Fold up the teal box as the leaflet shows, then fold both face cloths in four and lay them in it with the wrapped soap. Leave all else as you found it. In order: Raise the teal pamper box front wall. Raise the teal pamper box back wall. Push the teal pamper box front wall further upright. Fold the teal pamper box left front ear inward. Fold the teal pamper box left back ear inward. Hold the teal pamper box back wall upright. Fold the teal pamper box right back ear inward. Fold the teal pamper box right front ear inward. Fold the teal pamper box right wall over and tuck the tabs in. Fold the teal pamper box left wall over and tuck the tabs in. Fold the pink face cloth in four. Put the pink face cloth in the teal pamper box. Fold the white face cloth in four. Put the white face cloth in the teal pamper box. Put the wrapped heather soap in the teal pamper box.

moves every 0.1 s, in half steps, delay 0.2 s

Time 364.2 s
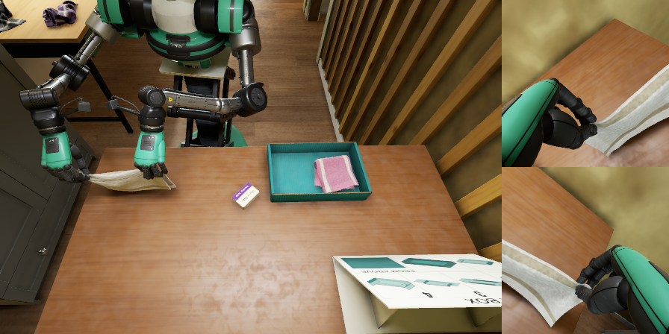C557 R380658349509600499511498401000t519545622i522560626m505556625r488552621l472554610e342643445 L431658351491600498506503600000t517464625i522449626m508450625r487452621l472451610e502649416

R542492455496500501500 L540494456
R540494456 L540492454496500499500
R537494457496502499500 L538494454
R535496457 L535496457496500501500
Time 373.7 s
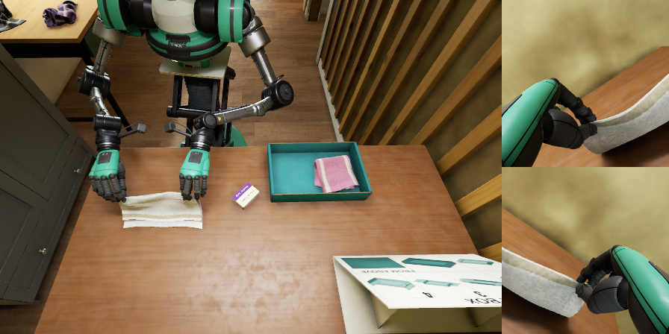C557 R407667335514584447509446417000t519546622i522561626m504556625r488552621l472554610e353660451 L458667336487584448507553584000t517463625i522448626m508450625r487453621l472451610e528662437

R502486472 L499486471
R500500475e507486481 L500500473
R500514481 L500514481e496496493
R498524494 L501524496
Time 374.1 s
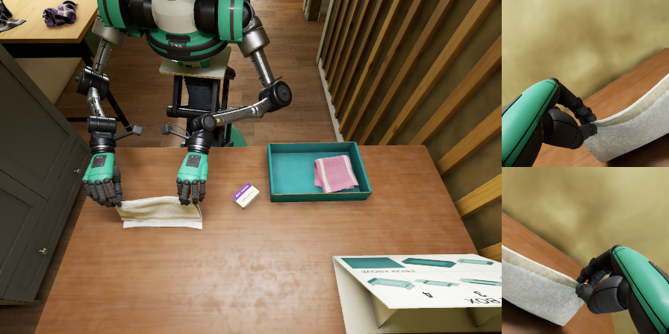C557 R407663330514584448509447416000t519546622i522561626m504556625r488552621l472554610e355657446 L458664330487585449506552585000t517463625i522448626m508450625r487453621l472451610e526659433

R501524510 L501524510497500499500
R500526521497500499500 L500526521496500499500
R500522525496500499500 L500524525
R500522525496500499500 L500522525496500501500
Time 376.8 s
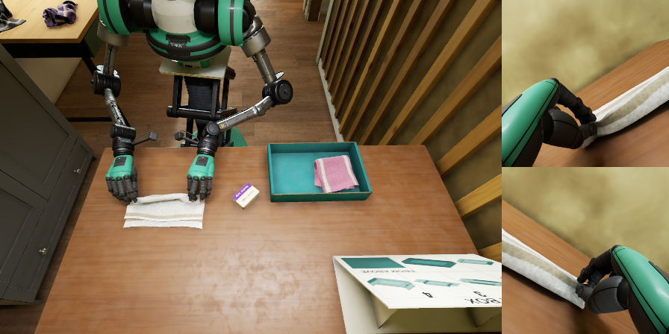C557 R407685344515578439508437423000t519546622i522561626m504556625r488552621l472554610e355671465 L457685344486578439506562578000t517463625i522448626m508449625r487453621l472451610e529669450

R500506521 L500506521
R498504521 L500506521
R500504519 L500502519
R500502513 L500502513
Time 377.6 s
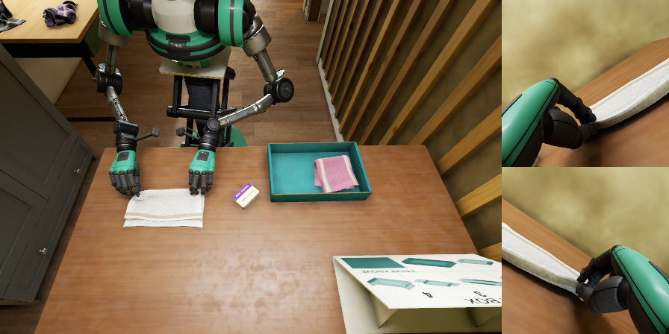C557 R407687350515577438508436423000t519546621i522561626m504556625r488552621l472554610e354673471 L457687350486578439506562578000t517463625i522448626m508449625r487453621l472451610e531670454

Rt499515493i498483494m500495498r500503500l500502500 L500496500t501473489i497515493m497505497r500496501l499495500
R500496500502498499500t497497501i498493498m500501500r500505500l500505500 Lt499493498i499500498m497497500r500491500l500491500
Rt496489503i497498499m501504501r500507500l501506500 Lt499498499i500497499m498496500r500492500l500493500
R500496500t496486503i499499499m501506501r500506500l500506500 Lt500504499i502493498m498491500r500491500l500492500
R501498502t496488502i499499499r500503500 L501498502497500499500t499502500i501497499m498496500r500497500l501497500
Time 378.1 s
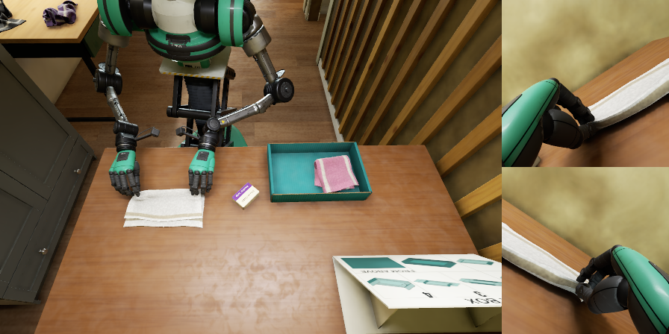C557 R407686350515577438508437423000t519545622i522561626m504555624r488555621l472556610e353673470 L457686350486579440506561579001t515463625i519446626m506447625r487449622l472447609e531670454

R501494504503500501500t498491501i500504500m500506501r500505500l500506500 L499496504499500498500t499507500i501493499m498492500r500494500l500493500
R500492506t500498500i500502500m500501500r500502500l500503500 L500494506502500499500t500504500i500496500m500497500
R499488511504500501500t501496500i500507500m500505500r500507500l500506500 L499490509504500501500t500507500i499493501m501493500r500492500l500492500
R499488515506500500500t501500499i500502500m500501499r500502500l500502500 L500486515506500500500t500503500i499498501m501498500r500496500l500496500
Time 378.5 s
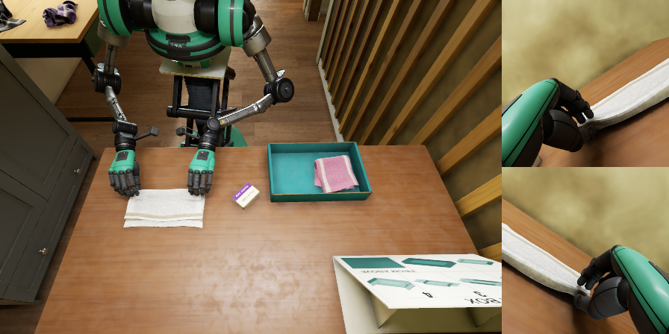C557 R407686350516578439508438422015t514531625i521560625m504562626r488561621l473563610e353672470 L457686351487578439507562578011t515466624i522440625m503440625r487441621l472440610e531670454

R500480525506500500500t500495500i500506500m500506500r500506500l500506500 L500478525506500500500t500506500i500495500m500495500r500494500l500494500
R498474532509500501500t500499500i500502500m500502500r500502500l500502500 L500474534508500498500t500503500i500498500m500498500r500497500l500497500
R493468532511500501500t500495500i500505500m500505500r500505500l500505500 L504468532510500499500t500505500i500495500m500495500r500495500l500495500
R486464523511500501500t500498500i500502500m500501500r500502500l500502500 L512464524512500498500t500503500i500498500m500497500r500498500l500497500
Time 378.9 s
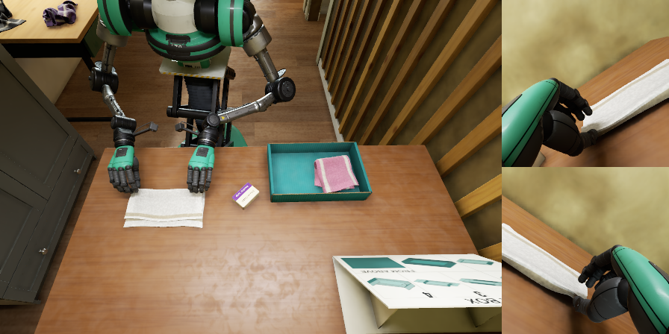C557 R407683353515580442509440420022t515528624i521565625m504565625r488566621l473568610e350671470 L457684354487581442506559581022t515472624i521434625m504434625r487434621l472432610e533669454

R484464516511500501500t500496500i500504500m500504500r500504500l500504500 L516464516512500498500t500504500i500497500m500496500r500497500l500496500e522476484
R482466510513500502500t500498500i500502500m500502500r500502500l500502500 L516466512512500498500i500498500r500498500
R482470508513500502500t500497500i500503500m500503500r500503500l500503500e474472483 L518470509512500498500i500497500m500498500r500497500l500498500
R483472507511500501500e476474485 L517472507510500499500t500502500m500498500l500498500
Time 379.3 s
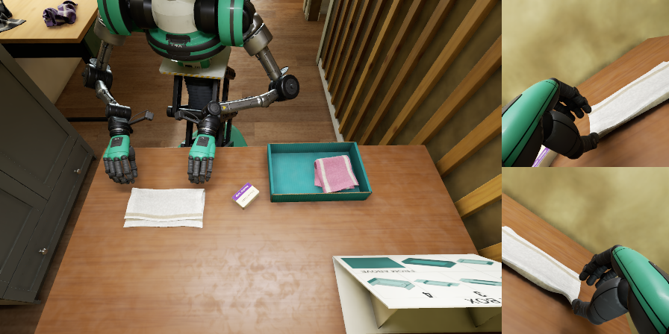C557 R405676358515584448509446416030t515524625i521570625m504569625r488570621l473572610e345668470 L459677359488585448507553585032t515477624i521430625m504430625r487430621l472427610e536666453

R485476507509500501500t500497500i500502500m500502500r500502500l500502500 L513474506510500499500i500498500
R487478506507500502500 L510478505508500499500
R492486502504500501500 L508484504
hold
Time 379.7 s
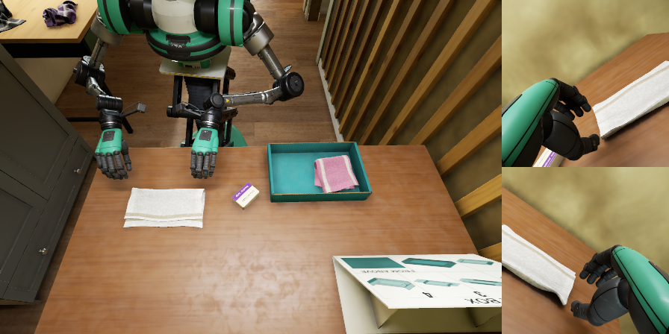C557 R402671360514588454509453412036t515522625i521573625m504572625r488573621l473575610e340663467 L462672361488588455507546588037t515479624i521427625m504427625r487427621l472425610e539662451

hold
hold
R497498503 L496500495502506499500t500501500r500499500l500499500
R493496504502500499500 L491500492504512499500t500502500i500499500m500499500r500498500
R491494505 L489498491505516496500
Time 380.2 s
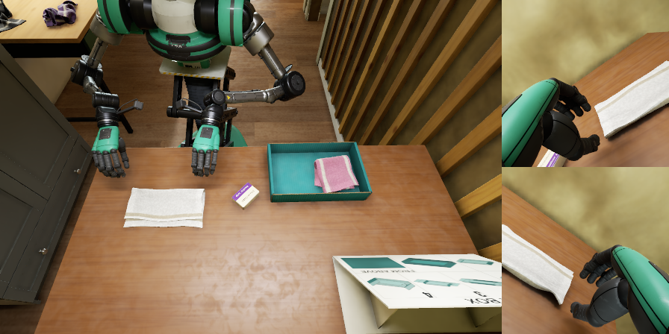C557 R401669361514589456509455411038t515520625i521573625m504573625r487574621l473576610e339662467 L463670362488589457507544589038t515479624i521427625m504427625r487427621l472424610e540661450

R491494505503500501500i500501500m500501500r500501500l500501500 L489498493503518497500i500498500m500498500l500499500
R492494507503500501500 L489500493504518499500
R490492507t500499500 L489498491504518499500t501502500i500498500r500499500l500498500
R490492507502500499500 L486496490506520498500i500499500m500499500
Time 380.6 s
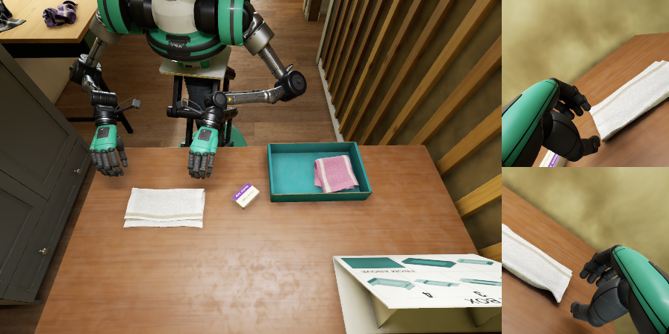C557 R399669361514589457509456411038t515520625i521573625m504573625r487574621l473576610e338661467 L461670360486591460517542589040t514481624i521426625m504425625r487425621l472423610e541659448

R488494508504500501500i500501500m500501500 L486498488505522496500t500502500i500499500m500498500r500498500l500498500
R488492508 L484498488507524496500i500499500
R488492508503500501500t500499500r500501500l500501500 L483498486507526496500t500502500i500498500m500498500r500498500l500498500
R487492511502500499500 L483498486508528498500
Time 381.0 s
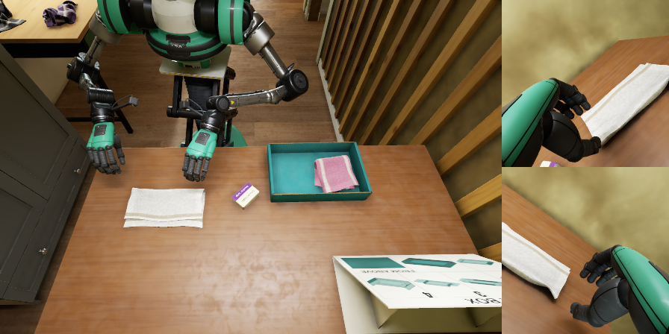C557 R397667363513590459509457410040t515519624i521574625m504574625r487575621l473577610e336659468 L459670358482592466530538588044t515483624i521424625m504424625r487424621l472421610e542656445

R487492511504500501500m500501500r500501500 L481498485508528498500t500503500i500498500m500498500r500497500l500498500
R485490511504500501500 L481496485508530498500i500498500
R484488509504500501500t501499500i500501500r500501500l500501500 L478496484507532496500t500502500i500497500m500498500r500497500l501497500
R483488512 L479498481507532496500i500498500
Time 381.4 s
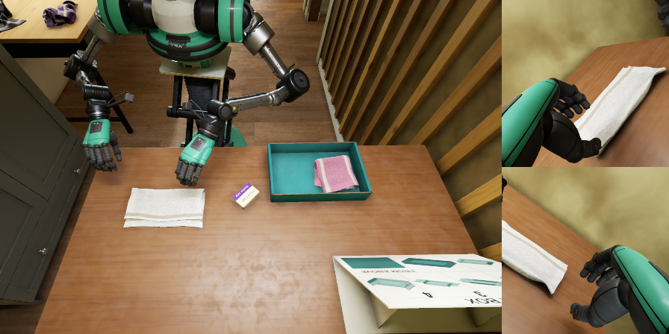C557 R394666365513591461510459409041t514519624i521575625m504575625r487576621l473577610e334658469 L455670355479594475546532582048t515485624i521422625m504422625r487421621l472419610e541652440

R483488512504502501500t500498500i500501500m500501500r500501500l500502500 L476498483509534495500t500502500i500498500m500498500r500498500l500498500
R483488512504502501500i500501500 L476500483509534495500m500498500
R482488510504500501500i500501500r500501500 L474502483506536494500t500503500i500498500m500498500r500498500l500498500
R482488508504500501500t500499500 L474506485504536492500m500498500
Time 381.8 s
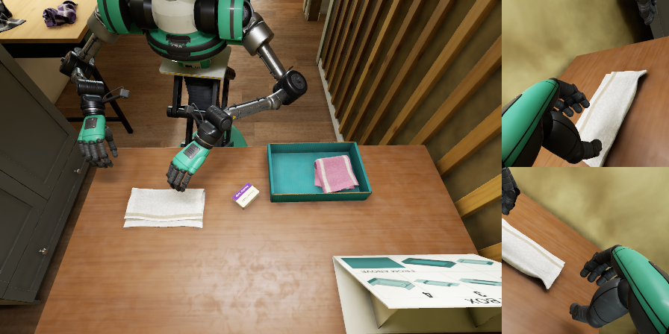C557 R391664367512592463509462408043t515518624i521576625m504576625r487576621l473578610e331655471 L451670352478596485565526572052t515487624i521419625m504420625r487419621l473416610e537649433

R482486508504500501500i500501500m500501500r500501500 L473506488503536491500t500502500i500498500m500498500r500498500
R483486507504500499500r500501500 L473508488503534491500l500499500
R483486507504500499500t500499500i500501500m500501500r500501500l499501500 L472508486503534491500t500502500i500498500m500498500r500498500l500498500
R483488507504500501500 L473510488503534491500
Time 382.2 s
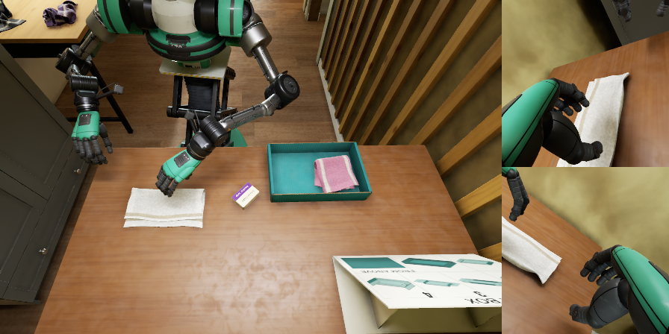C557 R387661369512593466509465407045t515517624i521577625m504577625r487577621l473579610e329653472 L446671349481598494582519554057t515489624i521417625m504417625r487417621l473414610e529647425

R483488507504500501500t500499500i500501500m500501500r500501500l500501500 L473508488503532491500t500502500i500498500m500498500r501498500
R485488507504500501500 L475510489503530491500
R485488507504500501500t500499500i500501500r500501500l500501500 L477506488501528491500t500502500i500498500m500498500r500498500l500499500
R487488506 L478506490501528491500
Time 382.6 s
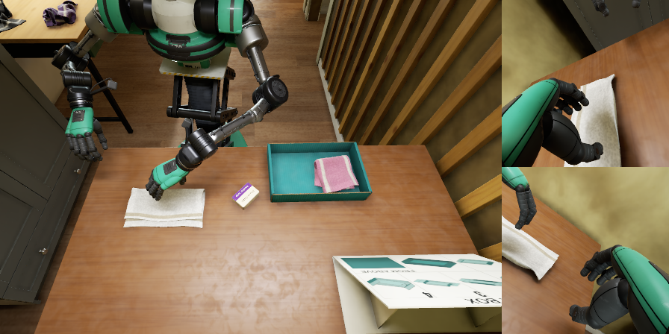C557 R384659371512594468509467406047t515516624i521578625m504578625r487578621l472580610e327650473 L440673347487599501593512534061t515491624i521415625m504415625r487415621l472412610e518644418

R487490506503500501500t500499500i500501500m500501500r500501500 L478506490502526493500l500499499
R487490506504500501500 L481510492502524493500i500499500
R485488507t500499500i500501500m500501500r500501500l500501500 L486514494502522493500t500502500i500498500m500499500r500499500l500498499
R485486507504500499500 L488520495503516495500i500499500
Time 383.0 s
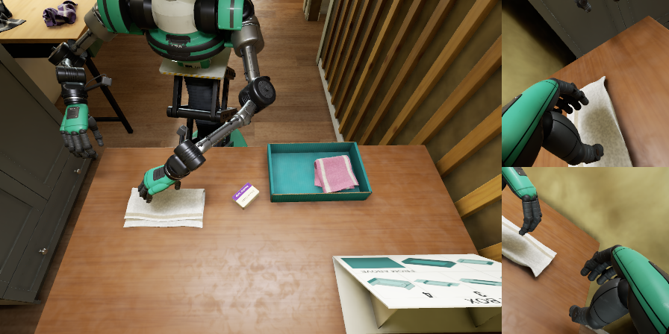C557 R381657372512595470509469405048t515515624i521579625m504579625r487579621l473581610e325648473 L436674345494600505599506515064t515493624i521414625m504413625r487413621l473412610e507640413

R486484509504500501500t500498500i500502500m500501500r500502500l500502500 L492524496501510497500i500499500m500498500r500498500l499495499
R485484507504500501500 L495528497i500499500
R483482507504500501500m500502500 L497530499t500502500i500498500m500498500r500498500l499496499
R483482507506500500500 L498534501
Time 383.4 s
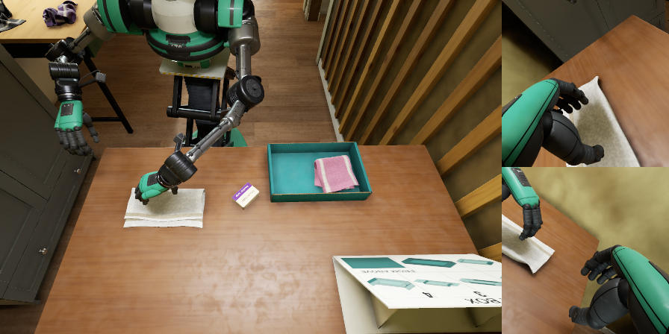C557 R378654373511596473509472404050t515514624i521580625m504580625r487580621l473582610e323646474 L433678344498600507600502503067t515494624i521412625m504412625r487412621l473413610e498637410

R483482507 L500532500
R489490506 L500522500
R494494502502500499500
R501498502
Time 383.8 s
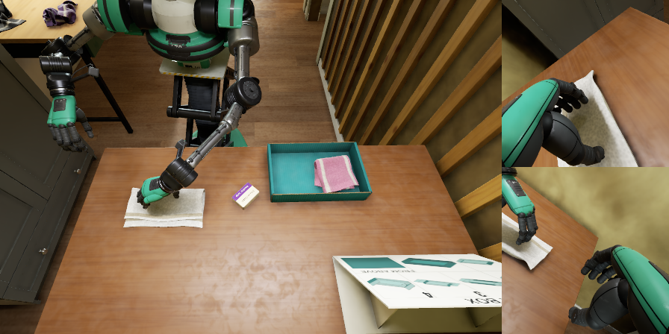C557 R375651375511597477510476404053t515513624i521581625m504581625r487581621l472583610e322643474 L433685344498600507600502502070t515496624i521411625m504411625r487410621l472409609e497639411

hold
hold
R500500500
hold
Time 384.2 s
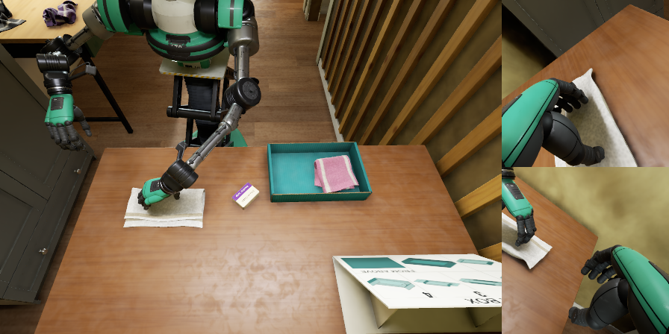C557 R375650375511597477510476403053t515513624i521581625m504582625r487581621l472583610e322643474 L433686344498600507600502502070t515496624i521411625m504411625r487410621l472409609e496639411

R499502498
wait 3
L500500500
L501510502
L501518502
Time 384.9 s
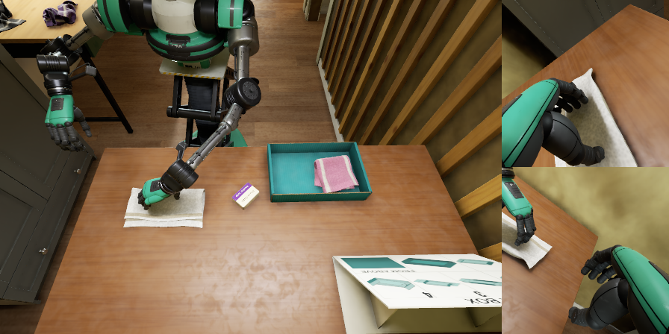C557 R374651375511597477510476403053t515513624i521581625m504582625r487581621l472583610e322643474 L433686344498600507600502502070t515496624i521411625m504411625r487410621l472409609e496639411

L501520502
L500512500
L500510500
L500510500
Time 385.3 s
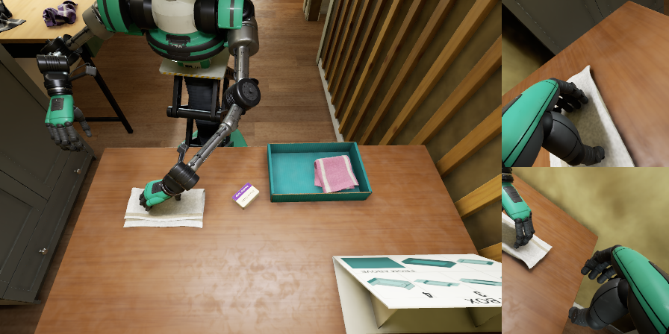C557 R374650375511597477510476403053t515513624i521581625m504582625r487581621l472583610e322643474 L433689344498600507600502502070t515496624i521411625m504411625r487410621l472409609e496640411

L500510500
Lt500499500
hold
Lt500499501i499500500
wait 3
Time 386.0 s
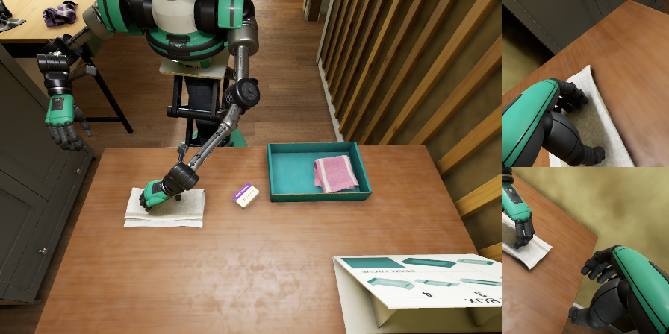C557 R375650375511597477510476403053t515513624i521581625m504582625r487581621l472583610e322643474 L433689344498600507600502502070t515496624i521411625m504411625r487410621l472409609e496640411

Lt500498500m500499501
hold
Lt500496500i500505500m500505500r500505500l500505501
hold
Li500505500r500505500l500505500
Li500505500m500505500r500505500l500504500
Lt500495500i500505500m500505500r500505500l500504500
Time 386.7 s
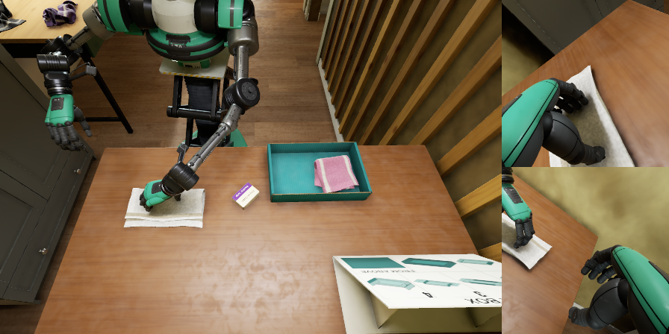C557 R375650375511597477510476403053t515513624i521581625m504582625r487581621l472583610e322643474 L433689344498600507600502502067t515496625i521414625m504414625r487413621l472413610e496640411

Li500505500m500505500r500505500l500504500
L501510502i500505500m500505500r500505500l500504500
Lt500494500i500505500m500505500r500505500l500504500
Li500505500m500505500r500505500l500504500
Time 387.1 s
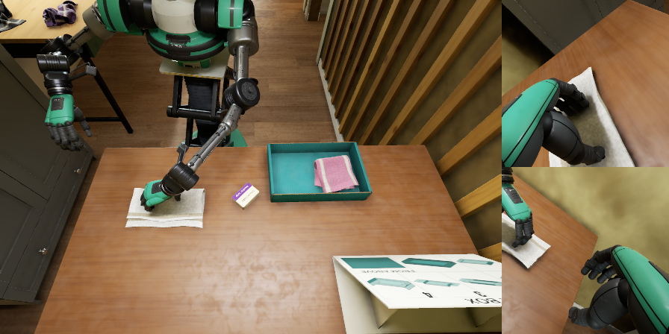C557 R375650375511597477510476403053t515513624i521581625m504582625r487581621l472583610e322643474 L433689344498600507600502502062t515496624i521419625m504419625r487418621l472418609e495640411

Lt500494500i500505500m500504500r500505500l500504500
Lt500494500i500505500m500504500r500505500l500504500
Lt500493500i500505500m500504500r500505500l500504500
L503512501t500493500i500505500m500504500r500505500l500504500
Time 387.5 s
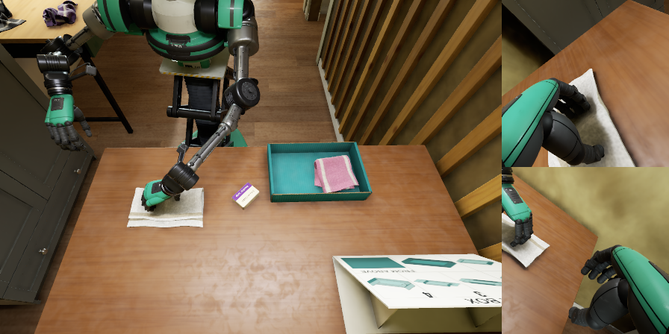C557 R375650375511597477510476403053t515513624i521581625m504582625r487581621l472583610e322643474 L433689344498600507600502502055t515494624i521424625m504424625r487424622l472423609e496640411

Lt500493500i500505500m500504500r500505500l500505500
L503510501t500493500i500505500m500504501r500505500l500505500
Lt500493500i500506500m500504501r500505500l500505500
Lt500493501i500506500m500504501r500506500l500505500
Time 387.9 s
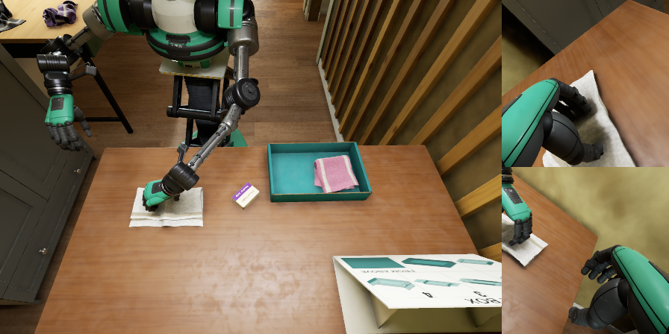C557 R375650375511597477510476403053t515513624i521581625m504582625r487581621l472583610e322643474 L433689344498600507600502502047t515491624i521429626m504429625r487429622l472429609e496640412

Lt500493500i500506500m500505500r500506500l500506500
Lt500493500i500506500m500505500r500506500l500506500
Lt500492500i500507500m500505500r500506500l500506500
Lt500492500i500507499m500505500r500506500l501506500
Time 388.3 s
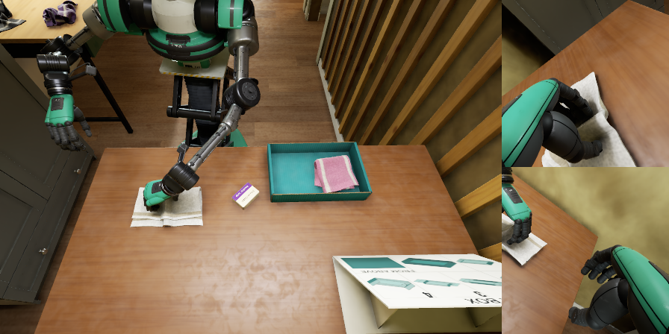C557 R374650375511597477510476403053t515513624i521581625m504582625r487581621l472583610e322643474 L433689344498600507600502502038t515487625i521435626m504434625r487436622l472435609e496640412

Lt500492500i500508499m500505500r500506499l501506500
Lt500491499i500507499m500505500r500507499l500506500
L502510499t500495500i500506500m500505500r500506500l500506500
Li500506500m500505500r500505500l500506500
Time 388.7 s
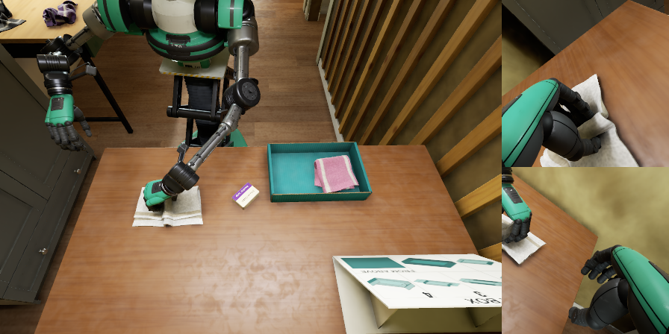C557 R374650375511597477510476403053t515513624i521581625m504582625r487581621l472583610e322643474 L433689344498600507600502502027t515483625i521442626m504440625r487442622l473443610e496640412

Li500506499m500505500r500506500
Li500507498m500505500r500506500
Lm500505500
L503510501m500505500
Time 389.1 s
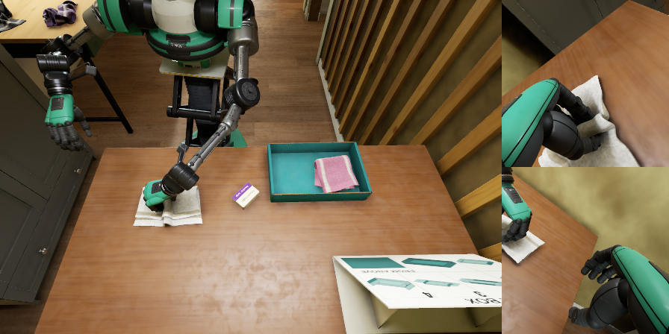C557 R374650375511597477510476403053t515513624i521581625m504582625r487581621l472583610e322643474 L433689344498600507600502502020t515481625i521448626m504445625r487449622l472450610e496640411

Lm500505500
Lt501483498i499504499m500502499
Lt503466491i498513494m501506496
Lt505452481i498521490m501510494
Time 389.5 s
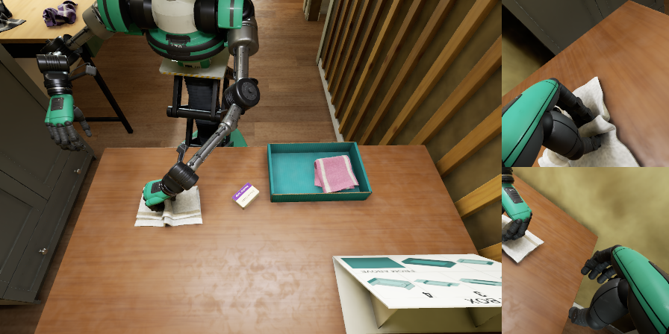C557 R374650375511597477510476403053t515513624i521581625m504582625r487581621l472583610e322643474 L433689344498600507600502502016t515481625i521450625m504450626r487453622l472451610e496640411

Lt506452477i499524487m501512493
Li501525487m500512494
Lt505455477i498526486m501513494
Lt505455477m501513494
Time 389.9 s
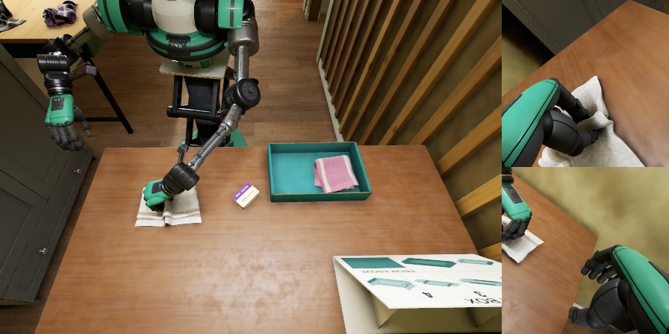C557 R375650375511597477510476403053t515513624i521581625m504582625r487581621l472583610e322643474 L433689344498600507600502502005t516471624i520451625m504451625r487453622l472451610e496640412

Lm499514493
L501512502t505454476
hold
L501510502
hold
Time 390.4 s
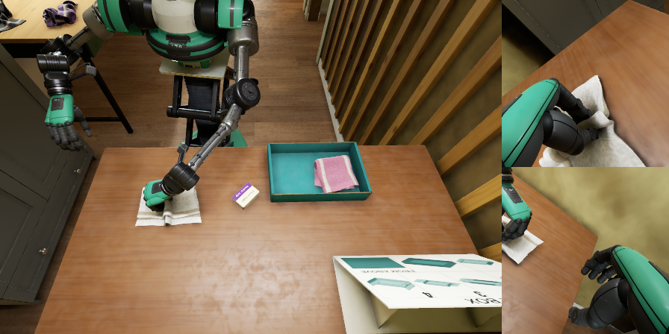C557 R375650375511597477510476403053t515513624i521581625m504582625r487581621l472583610e322643474 L433689344498600507600502502004t517470624i521451625m505452625r487453622l472451610e496640411

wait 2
L501496502
L501482502501500497500
L501474502
L500470500m500514492
L501466502t505454476
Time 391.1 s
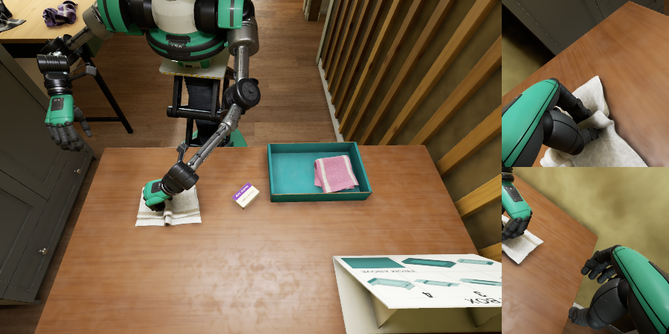C557 R374651375511597477510476403053t515513624i521581625m504582625r487581621l472583610e322643474 L433688344498600507600501502004t517470624i521451625m505452626r487453622l472451610e496640411

L501462502
L500458500
L500456500
L500452500
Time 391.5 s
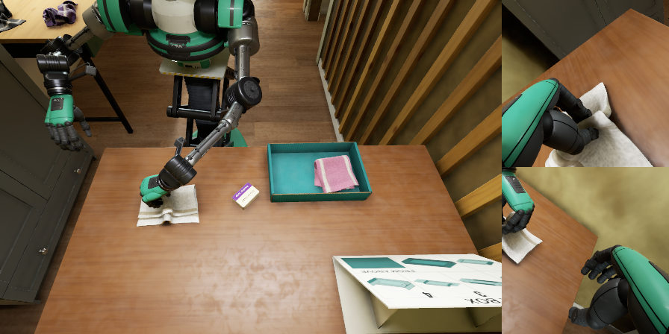C557 R374650375511597477510476403053t515513624i521581625m504582625r487581621l472583610e322643474 L433681344499600507600501502004t517470624i521451625m504452625r487453622l472451610e497638411

L501450502
L503448501
L504448501
L509452501500496500500
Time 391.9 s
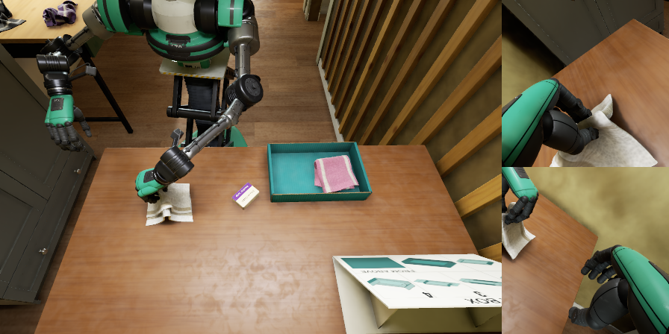C557 R374650375511597477510476403053t515513624i521581625m504582625r487581621l472583610e322643474 L433672344499600507600501502004t517470624i521451625m504452625r487453622l472451610e498635410

L513456502500492500500
L516462503500488500500
L516464505501490502500
L514468504501490502500e526492502
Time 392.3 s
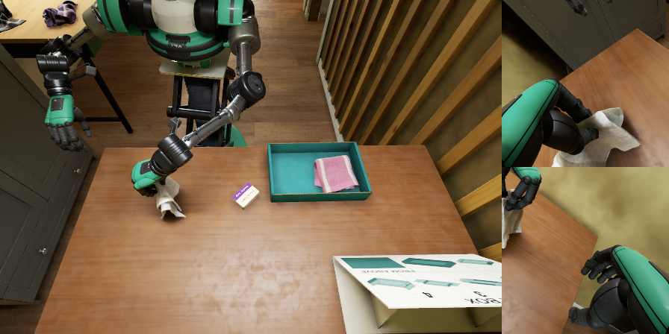C557 R374650375512597477510476403053t515513624i521581625m504582625r487581621l472583610e322643474 L435662344498600507600501505004t517470624i521451625m504452625r487453622l472451610e500632409

L512472505500492500500
L511476503500492500500
L509480503
L506486500
